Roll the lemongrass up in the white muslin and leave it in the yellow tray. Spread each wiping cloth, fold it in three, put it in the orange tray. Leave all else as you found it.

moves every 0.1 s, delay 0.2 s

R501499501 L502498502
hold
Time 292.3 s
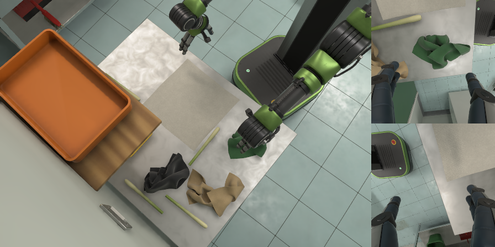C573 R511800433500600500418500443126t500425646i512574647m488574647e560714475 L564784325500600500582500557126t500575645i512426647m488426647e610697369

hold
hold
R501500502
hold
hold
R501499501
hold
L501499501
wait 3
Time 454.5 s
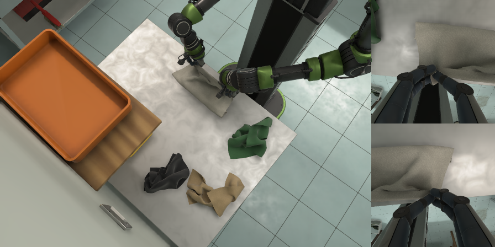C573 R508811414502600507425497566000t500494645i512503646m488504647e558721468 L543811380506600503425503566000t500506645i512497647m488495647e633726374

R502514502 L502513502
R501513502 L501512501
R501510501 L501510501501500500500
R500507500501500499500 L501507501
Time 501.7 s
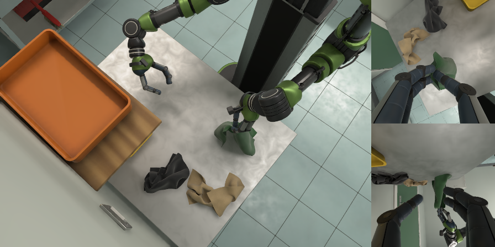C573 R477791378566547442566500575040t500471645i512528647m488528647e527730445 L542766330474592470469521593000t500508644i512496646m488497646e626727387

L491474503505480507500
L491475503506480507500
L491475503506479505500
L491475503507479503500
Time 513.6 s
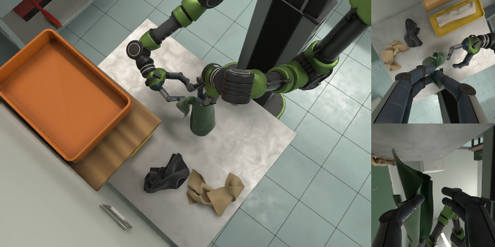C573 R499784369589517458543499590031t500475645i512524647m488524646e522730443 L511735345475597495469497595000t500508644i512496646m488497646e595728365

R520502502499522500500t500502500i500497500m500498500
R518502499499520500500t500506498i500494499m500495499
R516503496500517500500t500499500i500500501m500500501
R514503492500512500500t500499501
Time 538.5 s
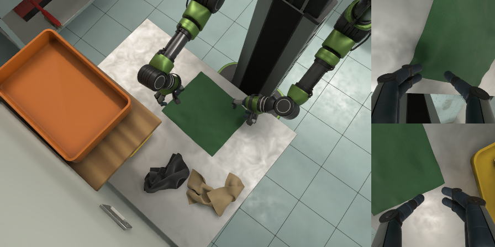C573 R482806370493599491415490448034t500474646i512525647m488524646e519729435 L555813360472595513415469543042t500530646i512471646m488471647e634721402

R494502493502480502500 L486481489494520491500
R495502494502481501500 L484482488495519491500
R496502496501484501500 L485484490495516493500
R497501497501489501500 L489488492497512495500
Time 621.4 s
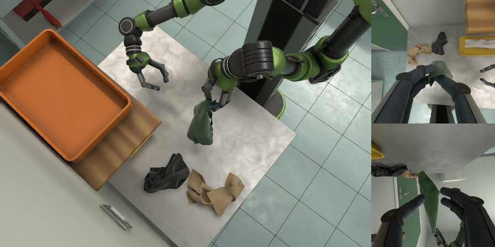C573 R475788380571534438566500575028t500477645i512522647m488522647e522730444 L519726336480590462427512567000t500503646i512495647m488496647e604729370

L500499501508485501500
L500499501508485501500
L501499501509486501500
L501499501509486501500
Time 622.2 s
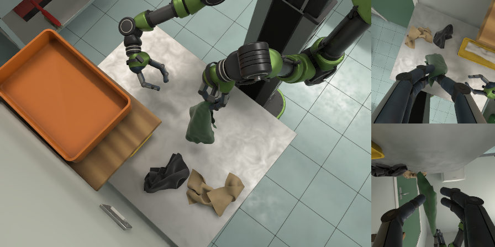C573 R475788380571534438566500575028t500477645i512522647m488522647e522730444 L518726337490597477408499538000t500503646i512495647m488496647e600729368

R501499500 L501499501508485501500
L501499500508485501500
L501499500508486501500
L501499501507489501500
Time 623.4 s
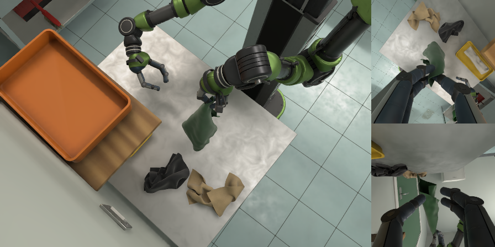C573 R475788380571534438566500575028t500477645i512522647m488522647e522730444 L518726337493599492400493506000t500503646i512495647m488496647e598729367

hold
hold
hold
hold
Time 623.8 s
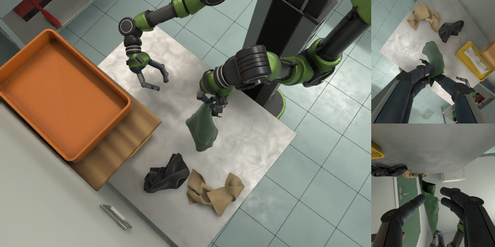C573 R475788380571534438566500575028t500477645i512522647m488522647e522730444 L518726337493599492400493506000t500503646i512495647m488496647e598729367

hold
hold
hold
hold
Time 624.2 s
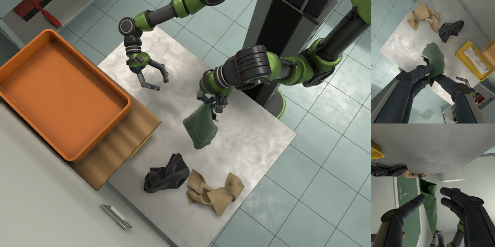C573 R475788380571534438566500575028t500477645i512522647m488522647e522730444 L518726337493599492400493506000t500503646i512495647m488496647e598729367

hold
hold
hold
hold
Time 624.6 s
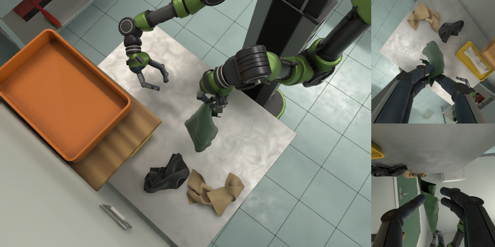C573 R475788380571534438566500575028t500477645i512522647m488522647e522730444 L518726337493599492400493506000t500503646i512495647m488496647e598729367

hold
hold
hold
hold
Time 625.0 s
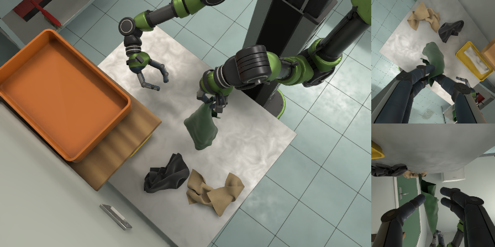C573 R475788380571534438566500575028t500477645i512522647m488522647e522730444 L518726337493599492400493506000t500503646i512495647m488496647e598729367

hold
hold
hold
hold
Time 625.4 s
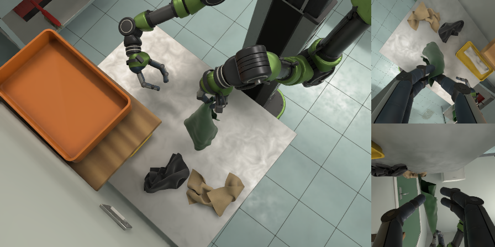C573 R475788380571534438566500575028t500477645i512522647m488522647e522730444 L518726337493599492400493506000t500503646i512495647m488496647e598729367

hold
hold
hold
hold
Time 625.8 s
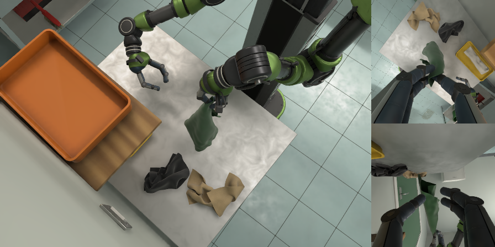C573 R475788380571534438566500575028t500477645i512522647m488522647e522730444 L518726337493599492400493506000t500503646i512495647m488496647e598729367

hold
hold
hold
hold
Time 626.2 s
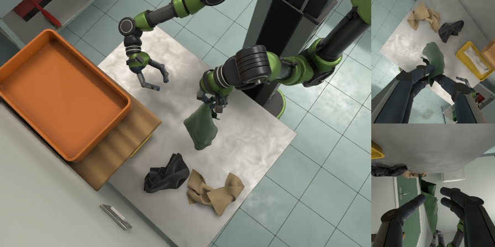C573 R475788380571534438566500575028t500477645i512522647m488522647e522730444 L518726337493599492400493506000t500503646i512495647m488496647e598729367

hold
hold
hold
hold
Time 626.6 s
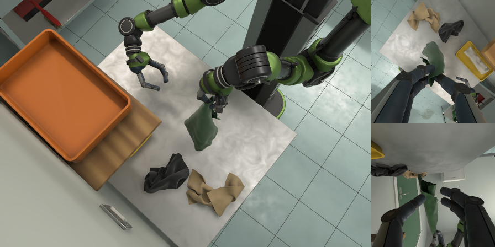C573 R475788380571534438566500575028t500477645i512522647m488522647e522730444 L518726337493599492400493506000t500503646i512495647m488496647e598729367

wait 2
L502500501499503500500
L502501500498508501500
L503502500496513501500
L503503500495517502500
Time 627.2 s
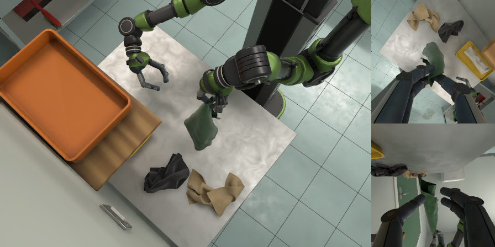C573 R475788380571534438566500575028t500477645i512522647m488522647e522730444 L518726337492599491401493510000t500503646i512495647m488496647e599729367

L503504500494520503500
L503504500494521503500
L503504500493522503500
L503504500493521502500
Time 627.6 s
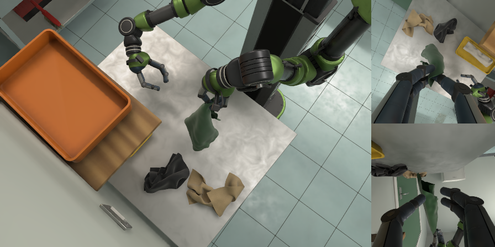C573 R475788380571534438566500575028t500477645i512522647m488522647e522730444 L518728337487598487405492532000t500503646i512496647m488496647e602729368

L503504500494521502500
L503504500494521502500
L503503500494521503500
L503503500494522502500
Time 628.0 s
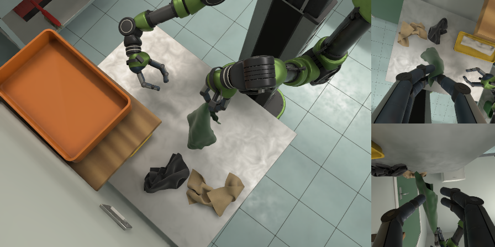C573 R475788380571534438566500575028t500477645i512522647m488522647e522730444 L519729337481597483417493555000t500503646i512496647m488496647e604729369

L503503500494522502500
L503503499494521502500
L503503499494521503500
L502502499493521503500
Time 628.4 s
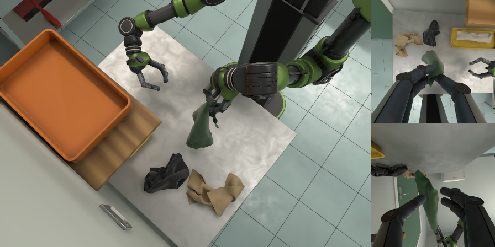C573 R475788380571534438566500575028t500477645i512522647m488522647e522730444 L519730336474595482434496575000t500503646i512496647m488496647e605730370

L503502500491520502500
L503501501489519501500
L503501501487517501500
L503502501485516501500
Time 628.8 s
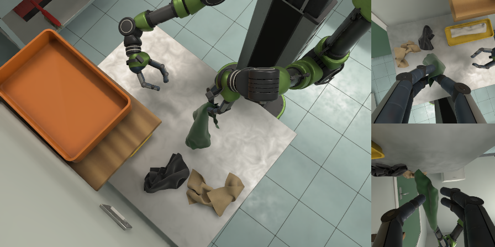C573 R475788380571534438566500575028t500477645i512522647m488522647e522730444 L520731336466592480454503589000t500503646i512496647m488496647e605730370

L503502501484516501500
L503502500484516502500
L503501500485516502500
L503502500485516502500
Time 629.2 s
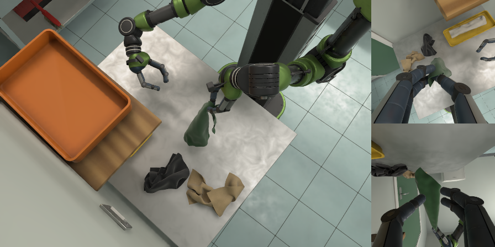C573 R475788380571534438566500575028t500477645i512522647m488522647e522730444 L520732336460587470472519594000t500503646i512496646m488496647e608730372

L503501500484516501500
L503501500484516501500
L503501501484516501500
L503502500485516502500
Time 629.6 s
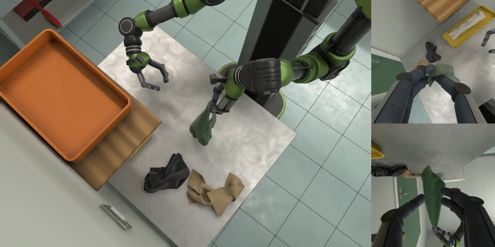C573 R475788380571534438566500575028t500477645i512522647m488522647e522730444 L520732335452580464490536593000t500503646i512496646m488496647e612730374

L503502500485516502500
L503501500484516502500
L503501501484516502500
L503501501485515501500
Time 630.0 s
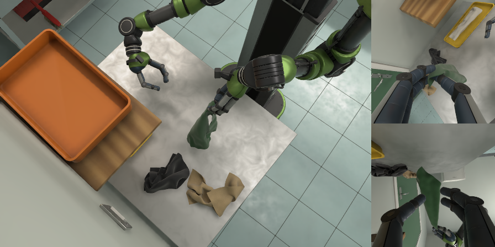C573 R475788380571534438566500575028t500477645i512522647m488522647e522730444 L521733335442571460506553585000t500503646i512496646m488496647e617729376

L502501501490510501500
hold
hold
hold
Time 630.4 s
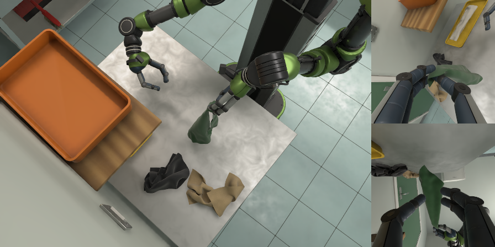C573 R475788380571534438566500575028t500477645i512522647m488522647e522730444 L521733335436565459516564575000t500503646i512496646m488496647e621729378

hold
hold
hold
L502499500494506501500
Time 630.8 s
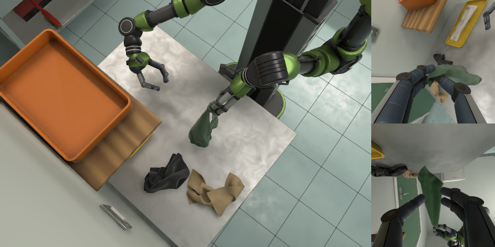C573 R475788380571534438566500575028t500477645i512522647m488522647e522730444 L521733335436565459516564575000t500503646i512496646m488496647e621729378

L502500500489511501500
L502501500486515499500
L502501501485516497500
L502500500485516495500
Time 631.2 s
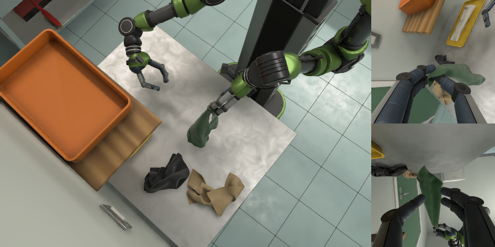C573 R475788380571534438566500575028t500477645i512522647m488522647e522730444 L521733335431561459523571567000t500503646i512496646m488496647e623728379

L501500500485515494500
L501500501485515494500
L501500501485515495500
L502500501485516495500
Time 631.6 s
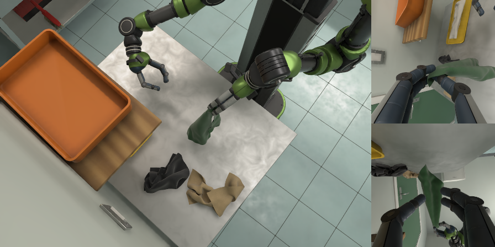C573 R475788380571534438566500575028t500477645i512522647m488522647e522730444 L521733335428558462538579547000t500503646i512496646m488496647e624728379

L502500500485516495500
L502500500484516495500
L502500500484515494500
L501500500485515494500
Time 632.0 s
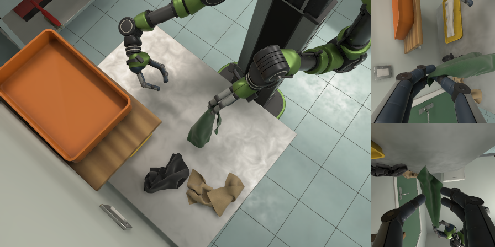C573 R475788380571534438566500575028t500477645i512522647m488522647e522730444 L521734335424556466550583524000t500503646i512496646m488496647e625728379

L501500501485515494500
L501499500486515493500
L501499501486515491500
L501498501486514490500
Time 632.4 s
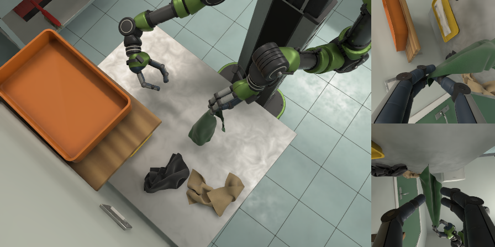C573 R475788380571534438566500575028t500477645i512522647m488522647e522730444 L521734335422556470558581499000t500503646i512496646m488496647e626728379

L500499502486514490500
L500499502486514489500
L500499502486514489500
L500498502486514489500
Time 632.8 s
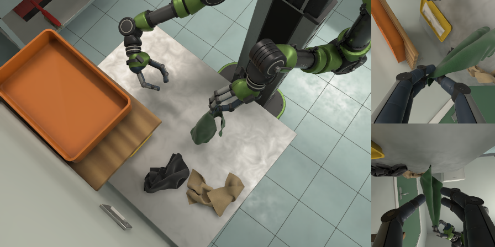C573 R475788380571534438566500575028t500477645i512522647m488522647e522730444 L521734335424560474565571475000t500503646i512496646m488496647e624728377

L500498502486513490500
L500498502486513490500
L500498502487514489500
L500498502488514488500
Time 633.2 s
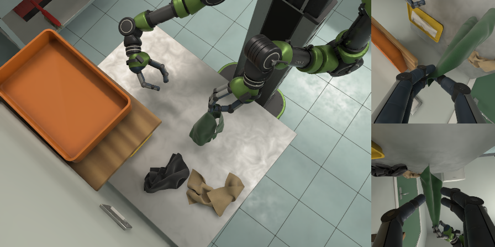C573 R475788380571534438566500575028t500477645i512522647m488522647e522730444 L521733336428565476568557453000t500503646i512496646m488495648e622729375

L500497502489514487500
L500497502490515487500
L500497502491515486500
L500497502492515486500
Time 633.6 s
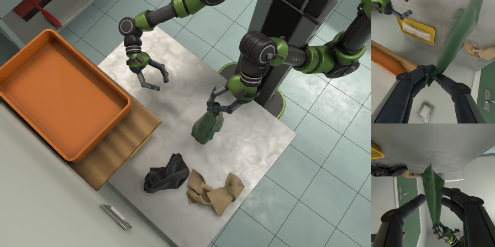C573 R475788380571534438566500575028t500477645i512522647m488522647e522730444 L520733336435572478565539435000t500503645i512496646m488495648e619729374

L500497503492514485500
L500497503491514485500
L499496503491514486500
L500497502493512489500
